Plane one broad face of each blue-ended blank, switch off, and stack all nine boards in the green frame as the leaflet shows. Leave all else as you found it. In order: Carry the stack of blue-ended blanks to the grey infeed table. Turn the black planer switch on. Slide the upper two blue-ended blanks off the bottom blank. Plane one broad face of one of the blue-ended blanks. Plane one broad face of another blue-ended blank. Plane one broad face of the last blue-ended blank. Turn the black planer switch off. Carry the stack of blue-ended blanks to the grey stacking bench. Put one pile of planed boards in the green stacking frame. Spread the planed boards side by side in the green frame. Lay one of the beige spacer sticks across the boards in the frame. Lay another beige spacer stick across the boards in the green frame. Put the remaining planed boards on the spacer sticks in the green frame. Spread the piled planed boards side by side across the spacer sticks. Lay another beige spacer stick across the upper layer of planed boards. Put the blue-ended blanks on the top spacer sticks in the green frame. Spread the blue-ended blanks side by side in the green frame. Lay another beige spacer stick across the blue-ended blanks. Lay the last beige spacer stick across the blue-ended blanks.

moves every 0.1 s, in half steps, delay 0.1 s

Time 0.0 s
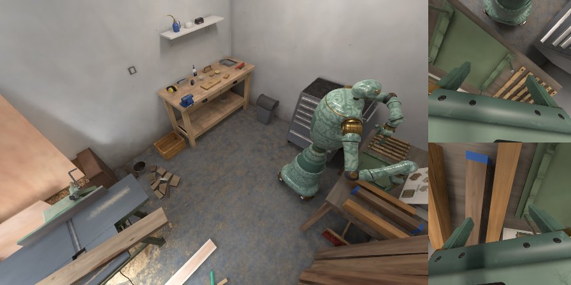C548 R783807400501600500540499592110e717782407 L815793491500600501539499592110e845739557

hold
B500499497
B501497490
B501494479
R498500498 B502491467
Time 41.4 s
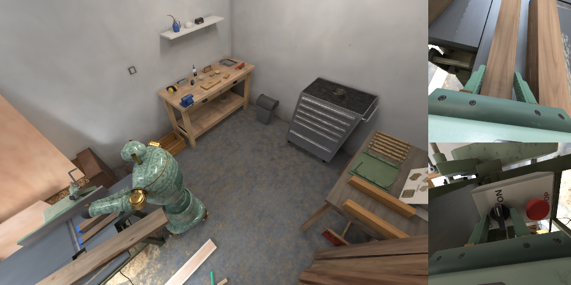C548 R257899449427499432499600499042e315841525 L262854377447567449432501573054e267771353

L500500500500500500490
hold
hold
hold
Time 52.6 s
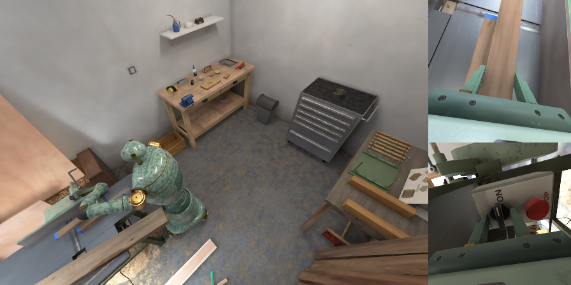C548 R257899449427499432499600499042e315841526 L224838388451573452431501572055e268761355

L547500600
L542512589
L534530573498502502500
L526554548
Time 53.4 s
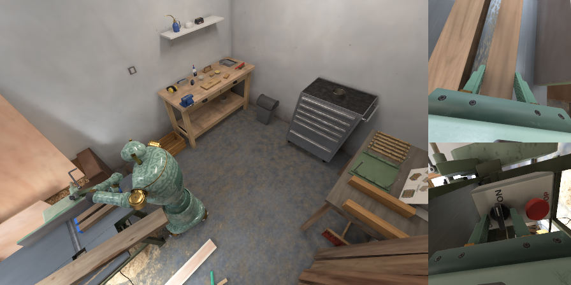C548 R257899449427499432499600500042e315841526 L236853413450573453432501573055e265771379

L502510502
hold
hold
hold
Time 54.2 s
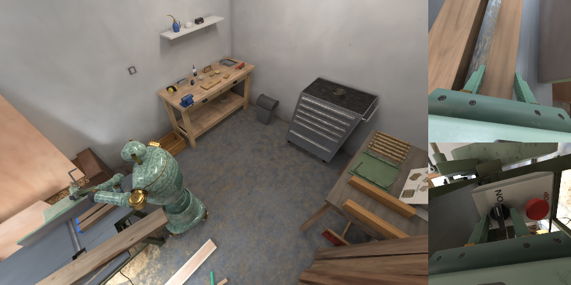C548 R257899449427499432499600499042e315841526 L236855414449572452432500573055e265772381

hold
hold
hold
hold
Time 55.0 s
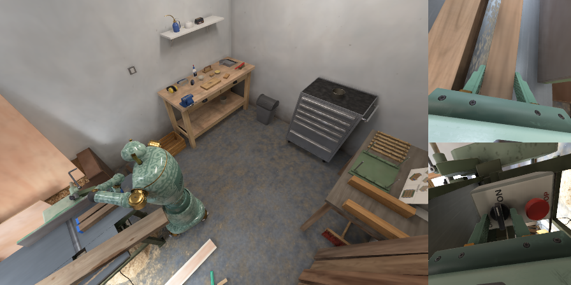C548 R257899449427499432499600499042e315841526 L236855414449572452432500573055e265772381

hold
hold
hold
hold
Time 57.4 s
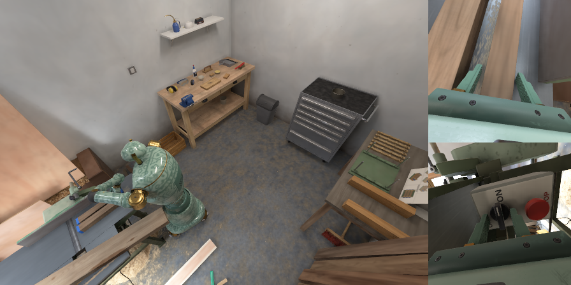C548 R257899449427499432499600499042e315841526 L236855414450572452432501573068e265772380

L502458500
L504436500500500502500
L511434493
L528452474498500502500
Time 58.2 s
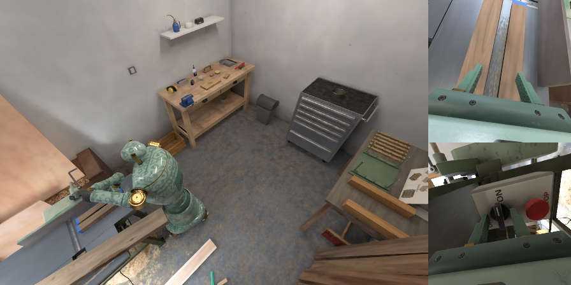C548 R257899449427499432499600499042e315841526 L246840404447569451432500573069e268755374

L531498467496498502500e503488494
L515498483e499502494
L506500495e500500500
Re496500502 Le500502500
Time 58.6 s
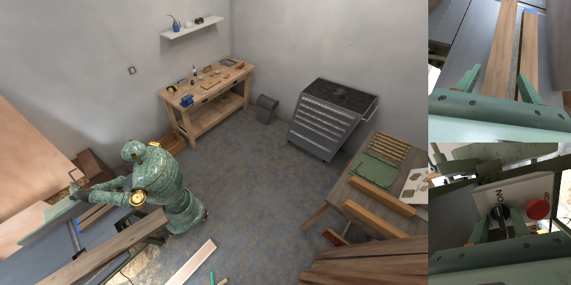C548 R257900449427499432499600500042e315841525 L252840397446567449431501573073e268754373

hold
hold
hold
hold
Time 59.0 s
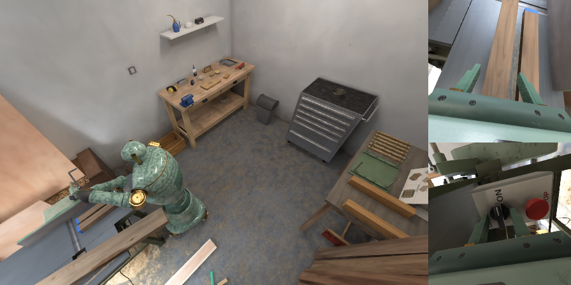C548 R257899449427499432499600500042e315841526 L251840398447567449431501573073e268754373

hold
hold
hold
hold
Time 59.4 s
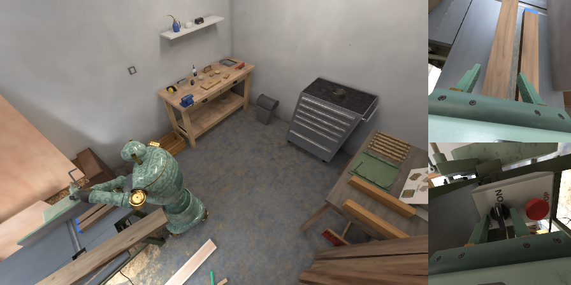C548 R257899449427499432499600500042e315841526 L251840398447567449431501573073e268754373

hold
hold
L502512498
L502526498
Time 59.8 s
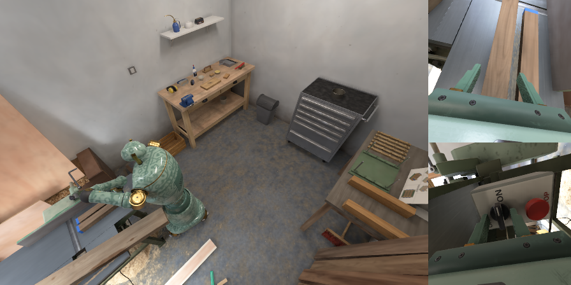C548 R257899449427499432499600499042e315841526 L251840398447567449431501573073e268754373

L500532498
L500528498
L502520500
L500512500
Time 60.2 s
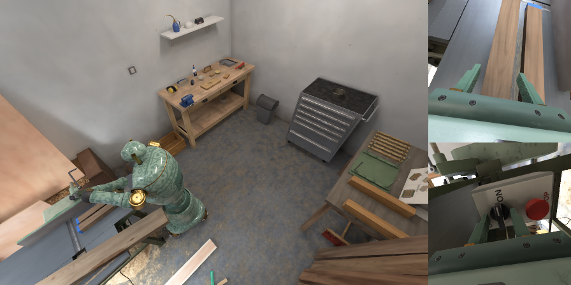C548 R257899449427499432499600499042e315841526 L251846397447567449431501573073e267759374

hold
hold
hold
L502500500500500500460
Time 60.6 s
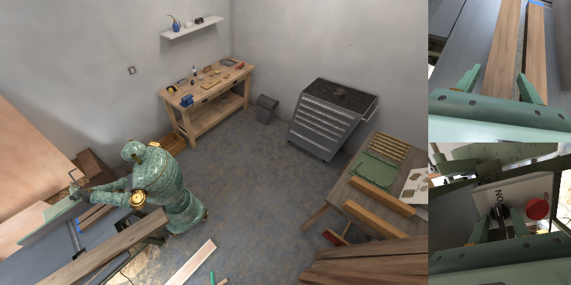C548 R257899449427499432499600499042e315841526 L251847397447567449431501573073e266760374

L502500500500500500460
L502500500500500500460
L502500500500500500490
L502494498500500500490
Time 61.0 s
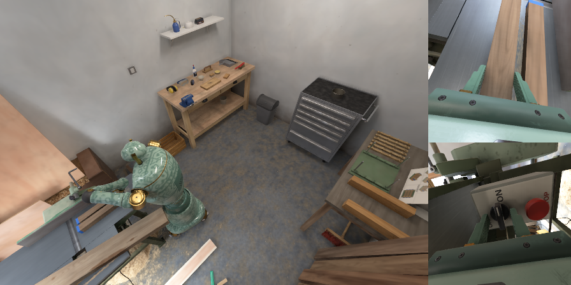C548 R257899449427499432499600499042e315841526 L251847397446567449431501573054e266760374

L505482494500500500490
L514478477
L526484450
L536492429
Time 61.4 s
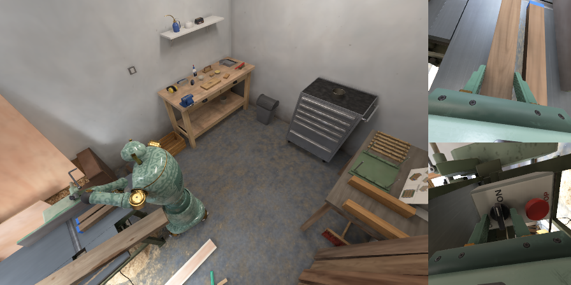C548 R257899449427499432499600499042e315841526 L253845395447569450432501573054e267757372

L541496420e506492453
L536508433e500510454
L526528454e493538466
L514538475e490552477
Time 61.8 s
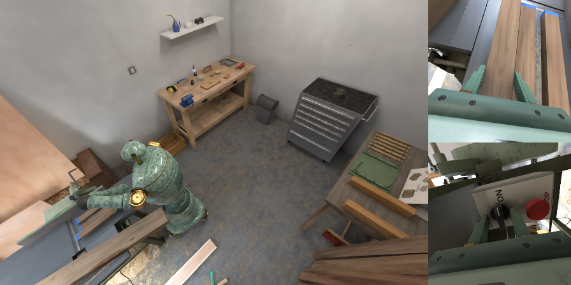C548 R257899449427499432499600499042e315841525 L260845381447568450432500573054e268756361

L507534489e493552489
L504522496e495536494
L502514498e498528496
L500508500
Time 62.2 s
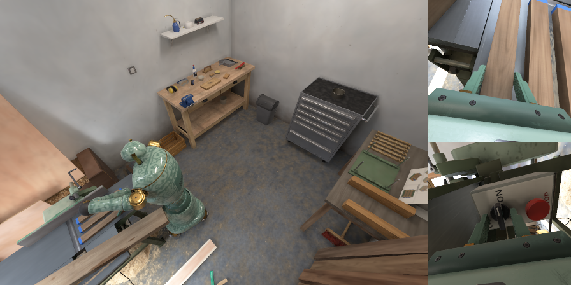C548 R257899449427499432499600500042e315841525 L262853377446567449432501573054e266768357

hold
hold
hold
hold
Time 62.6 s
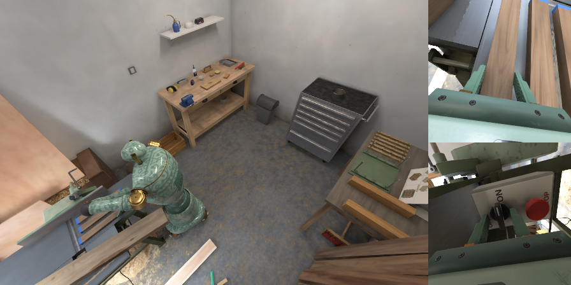C548 R257899449427499432499600499042e315841525 L262854377446567449432501573054e266768357

hold
hold
hold
hold
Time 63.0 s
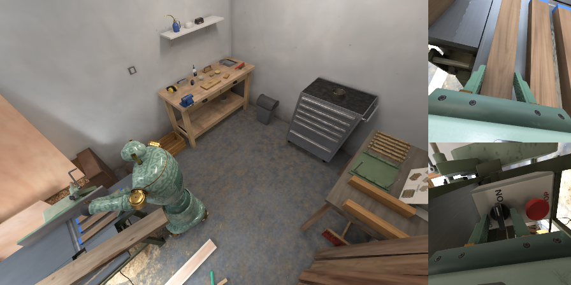C548 R257899449427499432499600499042e315841525 L262854377446567449432501573054e266768357

hold
L495500492e504510474
L486502483502502498500e510518453
L474502472e516522434
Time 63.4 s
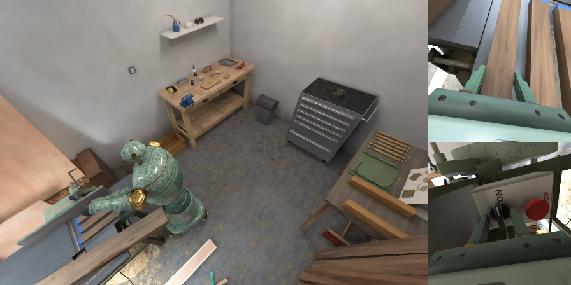C548 R257899450427499432499600499042e315841526 L261854376446567449432501573055e267770352

L463502463e525530418
L456502460e531538415
L454500456e535536423
L454502454498498502500e536532431
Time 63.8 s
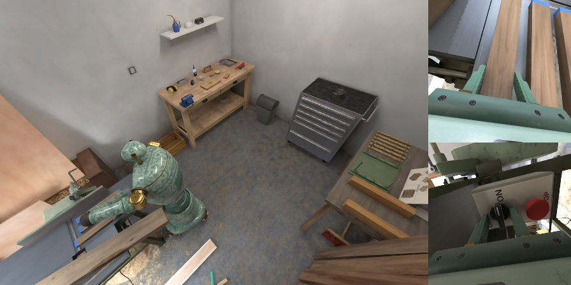C548 R257899450427499432499600499042e315841526 L255854370447569450433501574055e273776336

L454502454e533522443
L454502454
L452502454
L452502454
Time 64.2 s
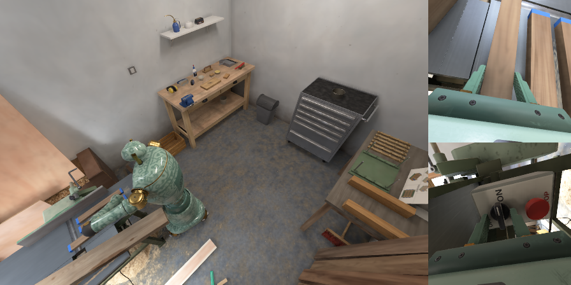C548 R257899450427499432499600499042e315841526 L247854363447569451433501574055e278779327

L454502454
L454502456
L454502456
L454502454
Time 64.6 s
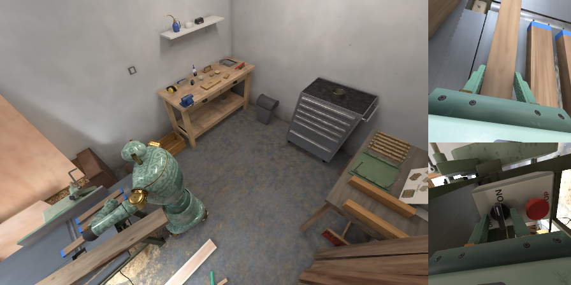C548 R257899450427499432499600499042e315841526 L238854354447569450433501574055e283778320

L454504454
L454504454
L454504456
L454504454498498502500
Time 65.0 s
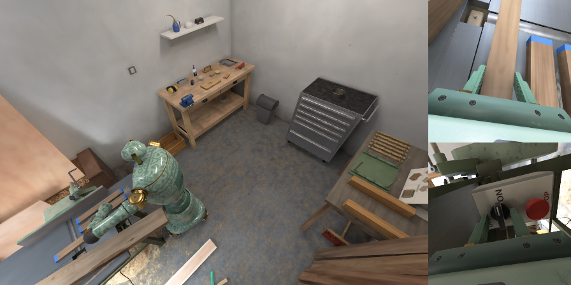C548 R257899450427499432499600499042e315841526 L230854347447568450433501574055e286778318

L454504454
L452504454496498504500e507516493
L454504454496498504500e506518495
L454504454497498506500
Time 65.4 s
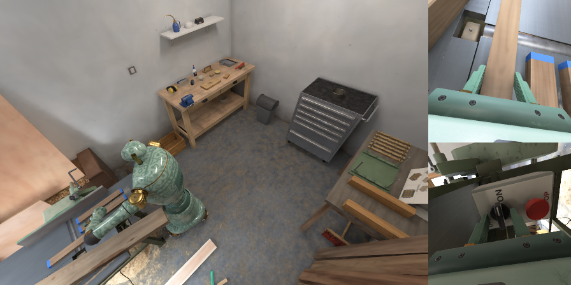C548 R257899450427499432499600499042e315841526 L221855339446568450433501574055e287779316

L454504454497498506500
L456504456495498506500
L458504459
L465504465
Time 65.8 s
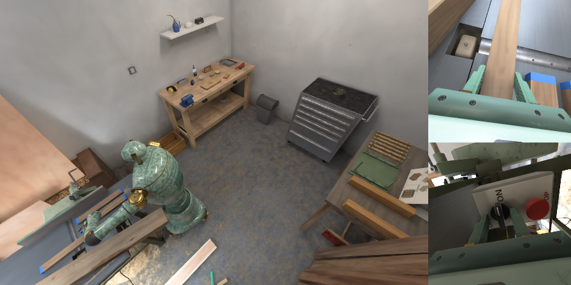C548 R257899450427499432499600499042e315841526 L213854331445566449432501574055e288780315

L474504472494498505500
L484504481
hold
L495504492496500504500
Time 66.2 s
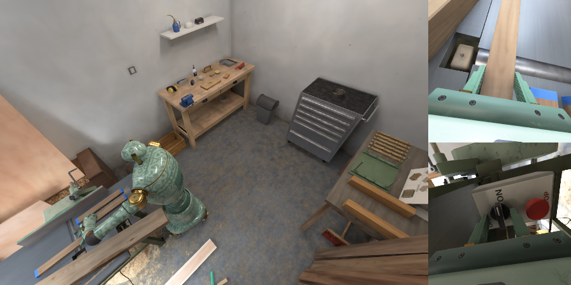C548 R257899449427499432499600499042e315841526 L208854327445565448432501573055e287781316

hold
hold
hold
hold
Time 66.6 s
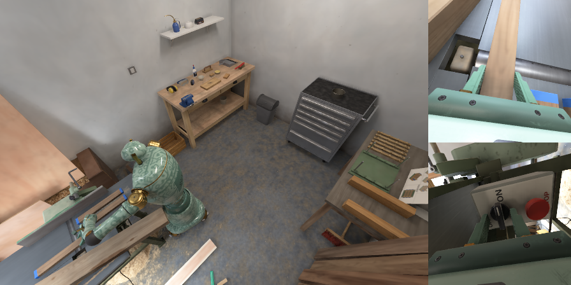C548 R257899449427499432499600499042e315841526 L208854326444565448432501573055e287781316

hold
hold
hold
hold
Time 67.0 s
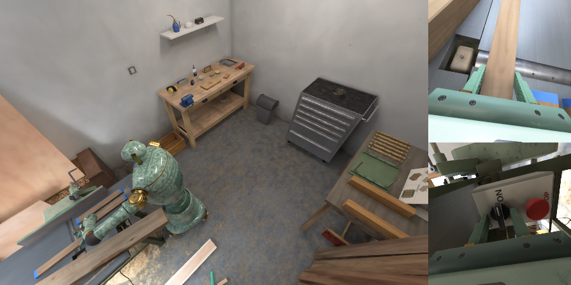C548 R257899449427499432499600499042e315841526 L207854326444565448432501573055e287781316

hold
L498504498500500500500
L498504498504500496500
L496504496505500494500
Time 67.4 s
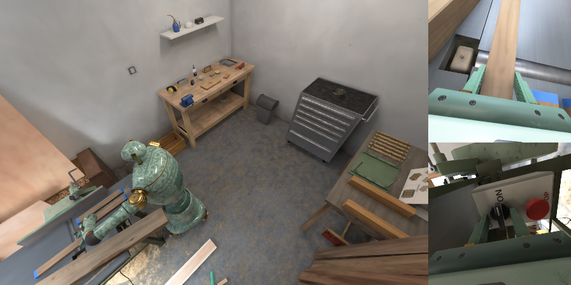C548 R257899449427499432499600499042e315841526 L207854326444565448432501573055e287781316

L494504495507500493500
L489504489507500493500
L485506483
L480506480504500496500
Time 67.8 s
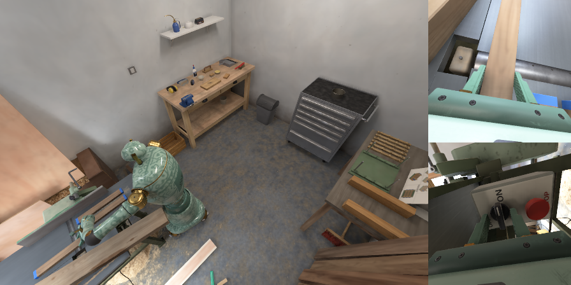C548 R257899450427499432499600499042e315841526 L206854325447568450432501574055e287780316

L478506478
L478506478502500498500
L478506478
L478506478502498498500
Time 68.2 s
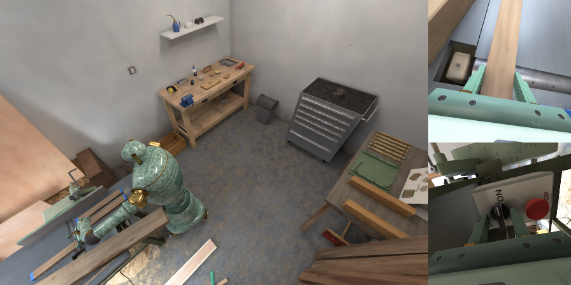C548 R257899450427499432499600499042e315841526 L202854322448571452433501574055e287780317

L478508476
L478508476
L478508476
L476508476
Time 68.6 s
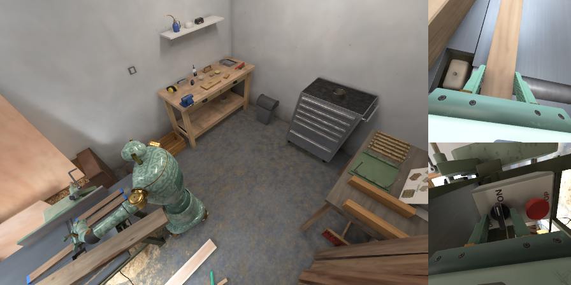C548 R257899450427499432499600499042e315841526 L198854318450572453432501574055e286781318

L476508476
L478508476
L478508478
L478508478
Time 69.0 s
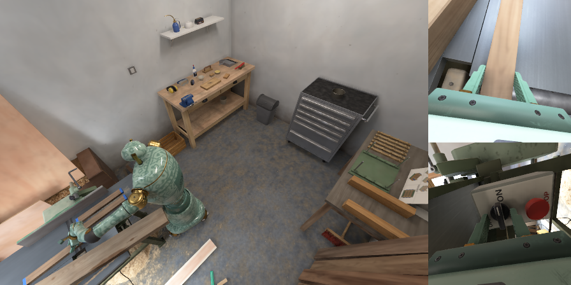C548 R257899450427499432499600499042e315841526 L194854314450572453432501574055e284782320

L478508476
L478508476
L476508476
L476508478
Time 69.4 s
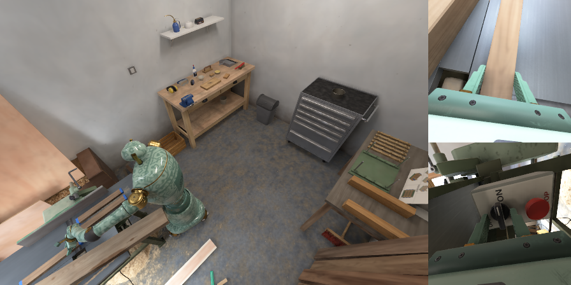C548 R257899450427499432499600499042e315841526 L190854311450572453432501574055e282783322

L478508478
L478508478
L478508476
L476508476
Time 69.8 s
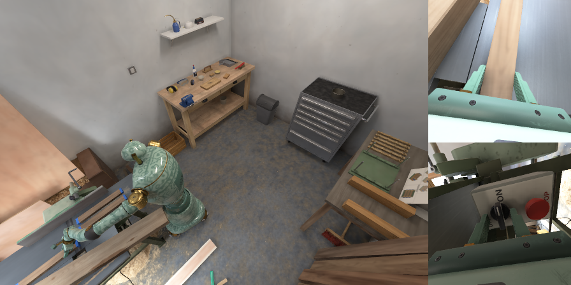C548 R257899450427499432499600499042e315841526 L186854307450572453432501574055e280785325

L476510478
L478510478
L482510481
L487510485
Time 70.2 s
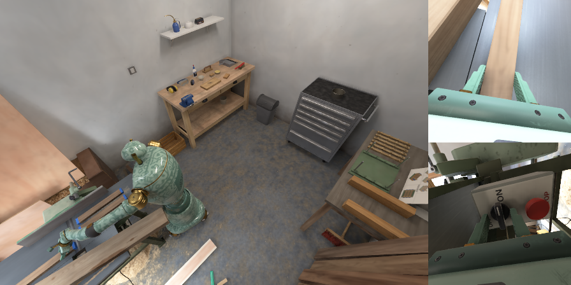C548 R257899450427499432499600499042e315841526 L182854304449572453432501574055e278788329

hold
hold
hold
hold
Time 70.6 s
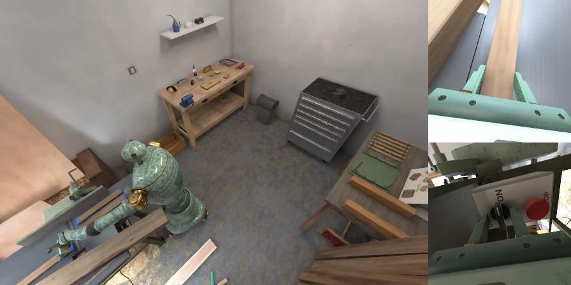C548 R257899450427499432499600499042e315841526 L181854302449572452432501573055e277789331

hold
hold
hold
hold
